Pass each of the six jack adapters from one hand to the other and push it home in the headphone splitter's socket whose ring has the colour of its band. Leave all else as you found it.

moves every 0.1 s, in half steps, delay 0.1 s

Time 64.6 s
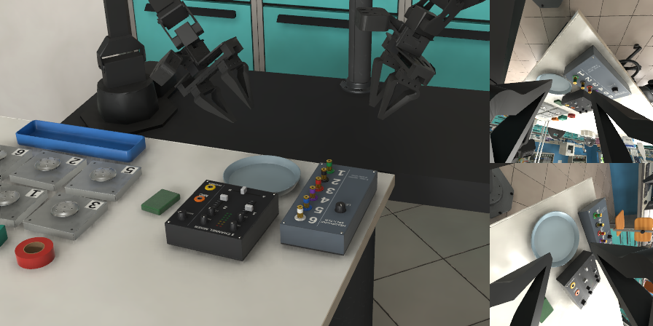C529 R492651568555572457556430455050 L547647554450586491515499401050

hold
hold
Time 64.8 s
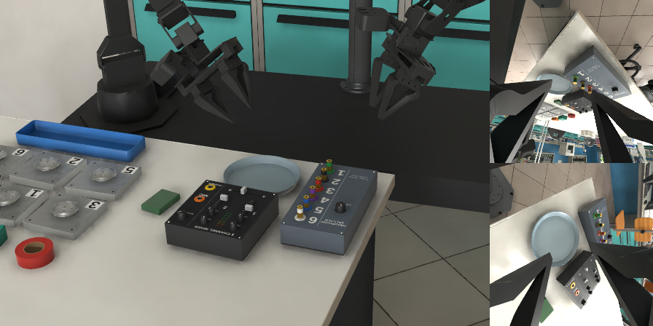C529 R492651568555572457556430455050 L547647554450586491515499401050

done
